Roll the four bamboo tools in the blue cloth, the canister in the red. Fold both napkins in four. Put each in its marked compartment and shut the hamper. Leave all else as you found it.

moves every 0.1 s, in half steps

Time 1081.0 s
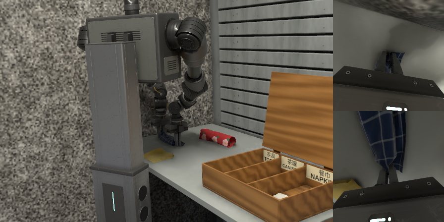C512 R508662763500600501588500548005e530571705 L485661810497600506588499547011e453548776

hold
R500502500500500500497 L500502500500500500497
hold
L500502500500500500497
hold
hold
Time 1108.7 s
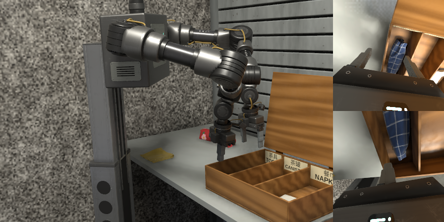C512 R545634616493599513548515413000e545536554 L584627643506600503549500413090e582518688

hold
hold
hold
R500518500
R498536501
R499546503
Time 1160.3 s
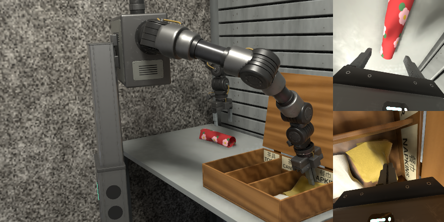C512 R624648579529595515583468546002e568536546 L571632757506600503584494553090e529524784

R509512505503500497500
R508508503e502504510
Re504500509
hold
hold
hold
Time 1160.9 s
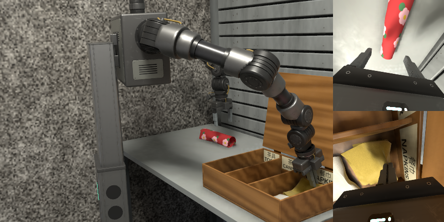C512 R626650580530594516582466546002e568538548 L571632757505600503584494553090e529524784

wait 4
R499500498
hold
hold
hold
R503508503
R507516506
R508520508
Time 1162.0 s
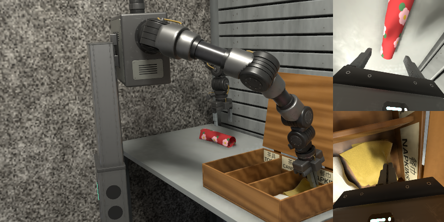C512 R626651580530594516582466545002e568539549 L571632757506600503584494553090e529524784

R509520505
R511520504
R508520503
R504512505
hold
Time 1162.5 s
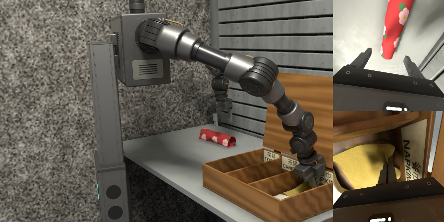C512 R628656581530594516582466546002e569544554 L571632757506600503584494553090e529524784

hold
hold
R503494501500500500520
R505488502
R505486502
R505484502
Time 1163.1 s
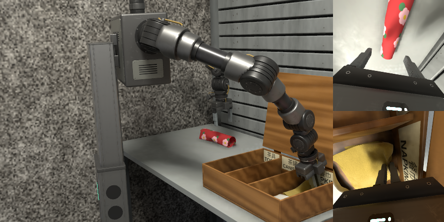C512 R629654581530594516582466546017e569542554 L571632757506600503584494553090e529524784

R503484503
R501482502
R497478499499500503500
R495468498496500506500
R488456499494500511500
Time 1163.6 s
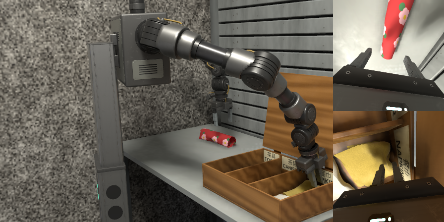C512 R629648581528595515583468546022e570538552 L571632757506600503584494553090e529524784

R481446496493500514500
R474442492491500515500
R470446487490500517500e507448490
R468452488490500517500e506454495
R470460487492500517500e505460498
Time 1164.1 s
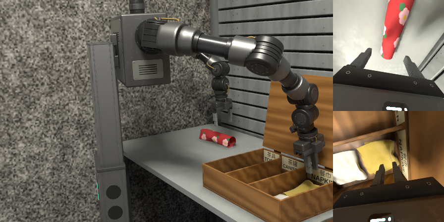C512 R624636580517598508586481548022e572526549 L571632757506600503584494553090e529524784

R477470493494500511500
R484478494495500509500
R490488498
hold
hold
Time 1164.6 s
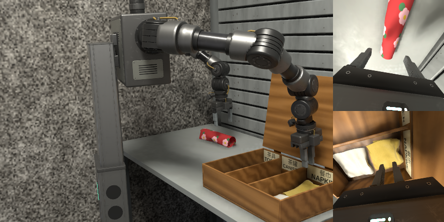C512 R619630578509599505587490548022e573521548 L571632757506600503584494553090e529524784

hold
hold
R498488496501500502518 L496502511500500500506
R498472495499500503500 L494506520498502501500
R496454491 L490512531499504503500
R495444489497500503500 L487514539497504503500
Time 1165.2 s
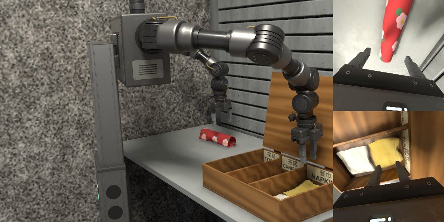C512 R619623577508600504587491548040e572518547 L569634762504600502586495552096e527524785

R494442487 L484516542498504505500
R496442486497500503500 L486518541498504505500
R496442486498500505500 L488522536499504503500
R496440486 L488528532499504503500
R495446489498500505500 L488532523
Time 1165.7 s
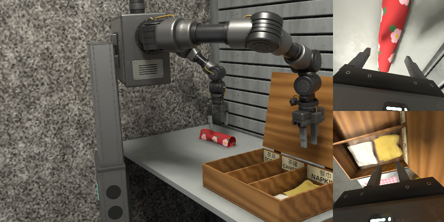C512 R618609574505600503587494548040e570509542 L566639771501600501587499549096e524527788

R495454489 L491530515499502503500
R497466493 L494524511
R498476495 L497518508498502501500
R498488496
R499494498498500501500
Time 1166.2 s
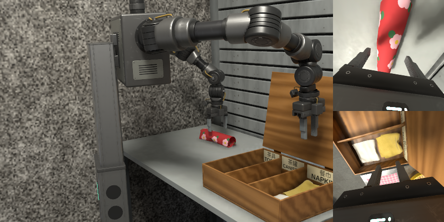C512 R617601572504600502588496548040e569504540 L565644773500600499588501548096e524531787

hold
L498500501
hold
hold
R502512504501500497460e502502504
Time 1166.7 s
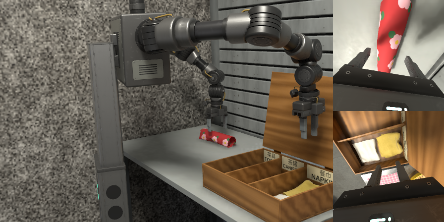C512 R617601572503600501588497548040e569504541 L565644773500600499588500548096e523531787

R504526509504500494500e499512498
R508542512505500491500e500522496
R509550516507500490500
R509556516508500488500
R510554517508500488500
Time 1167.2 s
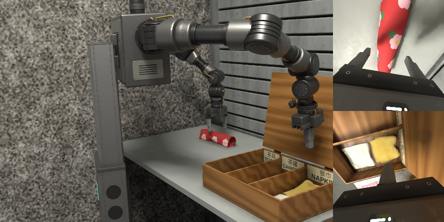C512 R619613575512599506587487548000e569510541 L565644773500600499588500548096e523531787

R507554516508500488500 L500504500
R510554517507500486500 L500512500
R510556517507500486500 L500518500
R510556517507500486500 L500522500
R510554517508500488500 L500524500
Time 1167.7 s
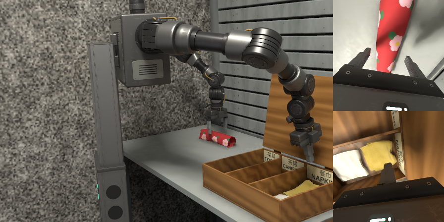C512 R622628580522597512585475547000e569521541 L565648773500600499588501548096e524533786

R510554517506500489500 L500526500
R512554517506500489500e503536516 L499524503
R513554514506500489500 L499524503
R513554514505500491500 L501524502
R515554513505500491500 L499526498
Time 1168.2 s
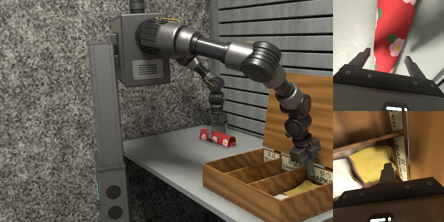C512 R625642584530594516582465545000e569531545 L565655774500600499588501548096e525538783

R515554513505500491500 L500520500
R510554509503500492500 L498518501
R507550506 L500514500
R503544503 L500510500
R502534504
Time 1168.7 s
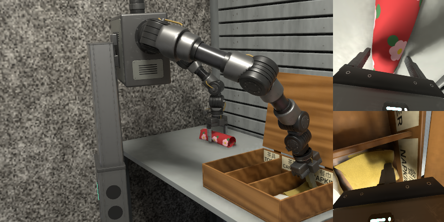C512 R627654586534592518581461545000e568542551 L565659774500600499588501548096e525542781

R500524500 L500502500
L500500500
hold
hold
R500500500
R503500501 L500500500500500500496
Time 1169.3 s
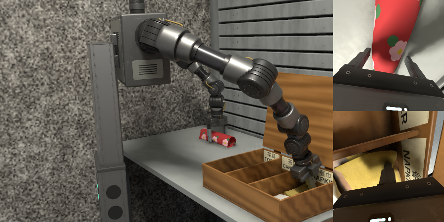C512 R627657586534592518581461545000e568545553 L565659774500600499588500548096e525542781

R505500502501500497500 L501500502
R506500504504500494500 L501500502500500500496
R506500504504500494500 L500500500500500500496
R506498504504500494500
R508500503502500495500 L500500500500500500496
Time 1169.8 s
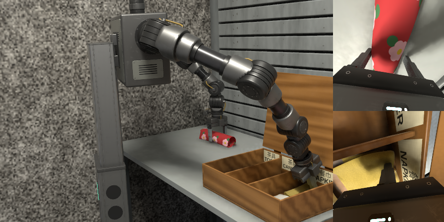C512 R629657587538590521579456544000e567546553 L565659774500600499588500548084e525542781

R505496502503500497500
R501482502 L500500500500500500496
R497466497500500500500
R490452491496500506500 L500498500500500500496
R486442484493500514500e513442481
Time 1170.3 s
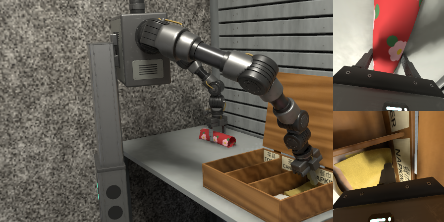C512 R629651586538590520579457544000e567541549 L565659774500600499588501548076e525542781

R483438481490500517500e516438486 L500500500500500500496
R482440480490500517500e511442486
R478440481490500517500e507448486 L500500500500500500496
R478440479490500517500e506448489
R478438481492500517500e508448492 L500498500502500499496
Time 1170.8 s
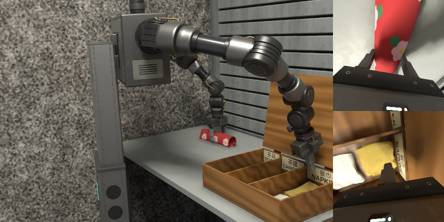C512 R623633581523596512584474547000e570527544 L565659774500600500588501548064e525542781

R478442481492500517500
R479448483491500515500 L500500500500500500496
R480456485492500512500
R486466489495500509500 L500500500500500500496
R490478493497500508500
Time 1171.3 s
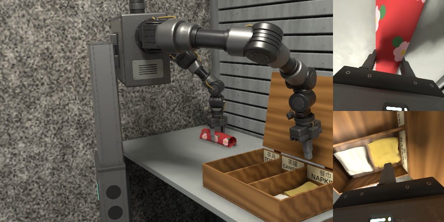C512 R619623577514599507586484548000e570517542 L565659774500600500588500548057e525542780

R496490495 L500500500500500500496
hold
L500500500500500500496
L498500501500500500505
hold
hold
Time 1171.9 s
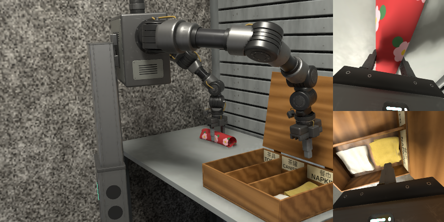C512 R618621577512599506587486548000e570516543 L565659774500600500588500548057e525542781

L500500500
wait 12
R497484503500500500540 L500492500
R494468505 L499484498
R491452509499500503500 L499474498
R487442510497500503500 L499470498
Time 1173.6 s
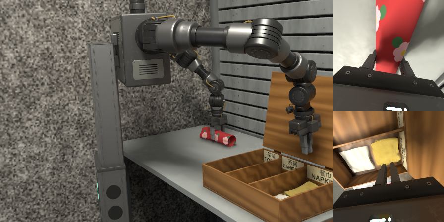C512 R618617577512599506587487548011e570513541 L565657774500600500588500548057e525540782

R488436512497500503500 L499466498
R488436512497500503500 L499466498
R489436514498500505500 L500466496
R488438512e498458501 L498470496
R490438513 L499468494
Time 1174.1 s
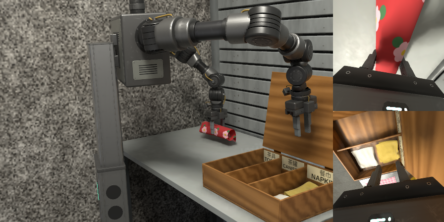C512 R614599581509600504587490548040e569503540 L565648773500600500588500548057e524534786

R493436514 L499468492
R496436515502500499500 L500468489
R498436514 L500472489
R498436516501500497500 L501470487
R498436516 L499470487e505476502
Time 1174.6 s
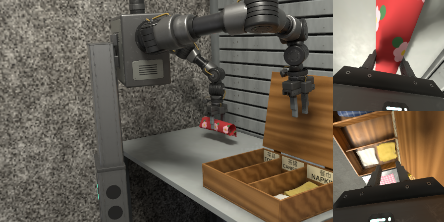C512 R613583585510599505587489548040e567494539 L565640770500600500588500548057e523528788

R498436516501500497500 L499470487
R499438518 L499470487
R498444514502500499500e494462507 L500474489
R499450513e492456508 L500476491
R498462510e495466509 L499482492
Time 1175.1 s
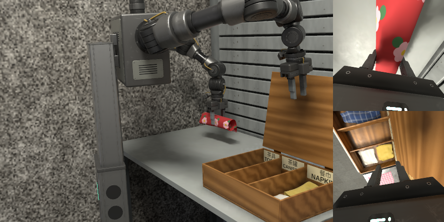C512 R613568588512599506587487548040e566485541 L565634768500600500588500548057e524523789

R499474507499500498500e495478504 L499488494
R499486503 L501492497
hold
hold
hold
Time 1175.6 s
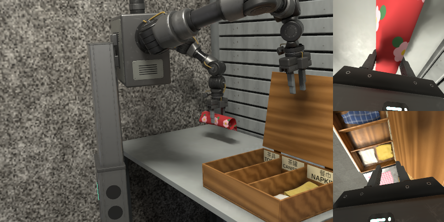C512 R613564590512599506587486548040e565482541 L565632767500600500588500548057e524522789

hold
hold
hold
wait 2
R502486504 L499492487
R503472507 L497482473
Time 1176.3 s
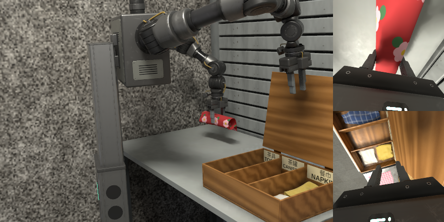C512 R613564590512599506587487548040e565481542 L565632767500600500588500548057e524522789

R503456512e496462515 L497472458
R505448515e496456519 L493468450
R508442518e497458523 L493466446
R513444520e501466526 L493466446
R521448523e502464534 L494466443
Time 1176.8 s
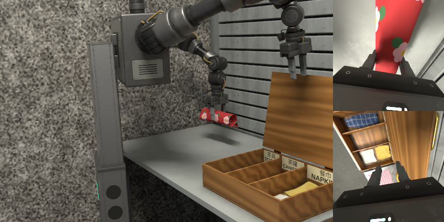C512 R615551593513599506587486548040e565472547 L563624755500600500588500548057e527518787

R527456527e504458544 L494468443
R535462530e508462551 L494472442500502500500
R539466533 L491478441
R543474533 L490482439500504500500
R548482533 L489486437500504500500
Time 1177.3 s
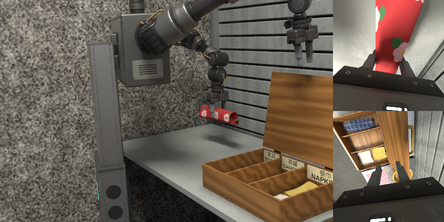C512 R623541601512599506587487548040e567464560 L562617740500600500588500547057e533515781

R551494532 L489488435500506500500
R551500532502500499500 L489490435499506503500
R551502530 L489488437498506501500
R551502530 L488488438500504500500
R547502527 L488490444500504500500
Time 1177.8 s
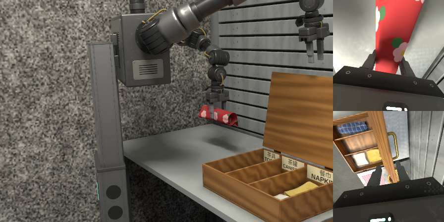C512 R638540610512599507587487548040e574466577 L559614722500600500591500542057e540516771

R542502525 L491492451500504500500
R530502519 L493494464e517496470
R521502513 L495494474500502500500e514494476
R511500504 L495496485e508492488
R503498501 Le502500495
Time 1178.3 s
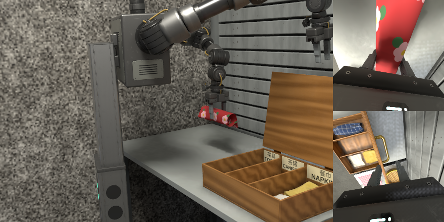C512 R645540614512599507587486548040e577470589 L557613713500600500592500540057e544515764

hold
hold
hold
hold
hold
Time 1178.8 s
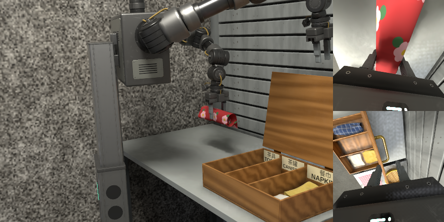C512 R645540614512599506587486548040e577469589 L557613713500600500592500540057e544515765

L500498500
hold
hold
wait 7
B500500498
B500500496
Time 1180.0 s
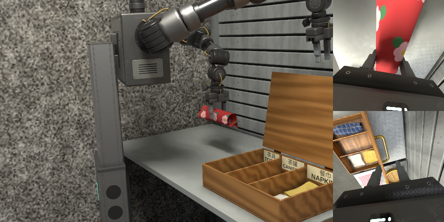C512 R645540614512599506587486547040e577469589 L557613713500600500592500540057e544515765

B500500494
B500500492
B500500490
B500500489
B500500487
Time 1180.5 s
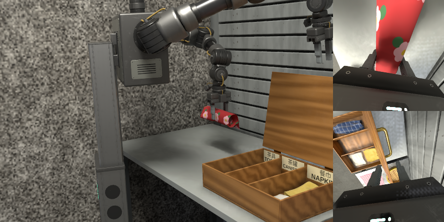C512 R643540608513599506589486544040e575469585 L559613709500600500593500537057e548515762

B500500486
B500500485
B500500484
B500500483
B500500483
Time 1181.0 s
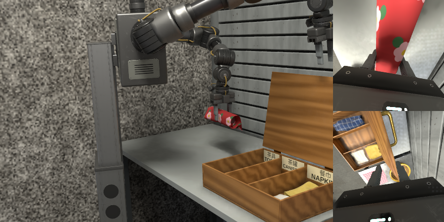C512 R641540598513599505591486540040e571469578 L562613704500600500595500532057e554515756

B500500483
B500500483
B500500483
B500500483
B500500484
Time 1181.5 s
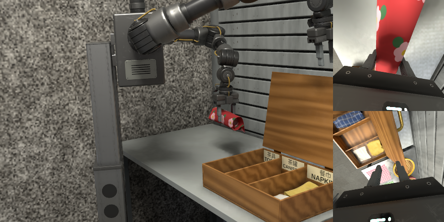C512 R636540585513599504593486533040e566469571 L566613696500600500597500525057e560515750

B500500485
B500500486
B500500488
B500500489
B500500491
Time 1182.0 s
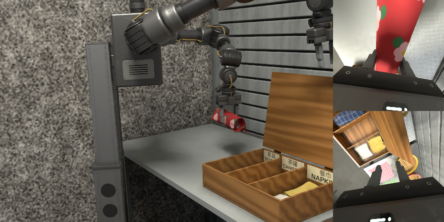C512 R633540576513599504595486528040e561469566 L567613691500600500598500520057e565515745

B500500493
B500500495
B500500497
hold
B500500499
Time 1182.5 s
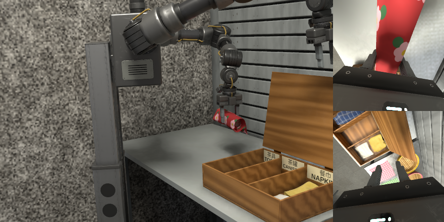C512 R632540574513599504595486527040e560469564 L568613689500600500598500519057e567515743

B500500497
B500500495
B500500493
B500500491
B500500489
